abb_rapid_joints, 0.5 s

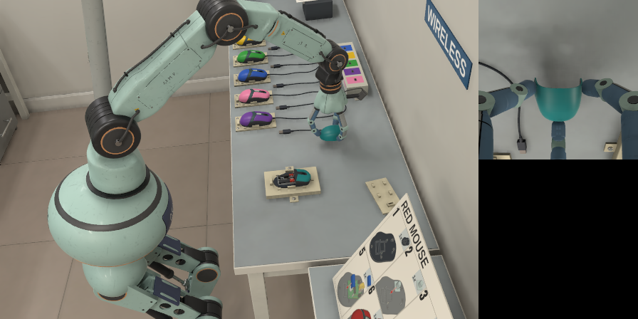R joints -17 41 80 -3 49 141, 539 173 47, 0 1 -100, -53 -84 0, 58, tips 0 -37 146, 33 19 147, -32 19 147. Torso joints 228. Camera 288 -1112 1083, -2 76 -65, 99 -7 -11
MoveAbsJ [-17.0,41.5,80.5,-3.4,48.6,141.3], vmax, fine, tool0;
g_MoveTo 58.5;
Set_thumb [0.0,-36.7,146.4];
Set_index [32.7,19.1,146.7];
Set_middle [-32.0,18.9,146.8];
Set_torso [227.6];

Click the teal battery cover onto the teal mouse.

MoveAbsJ [-16.9,39.7,81.3,-3.4,49.6,141.1], vmax, fine, tool0;
g_MoveTo 43.5;
Set_thumb [0.0,-34.7,145.9];
Set_index [29.1,17.2,145.9];
Set_middle [-28.4,17.0,146.0];
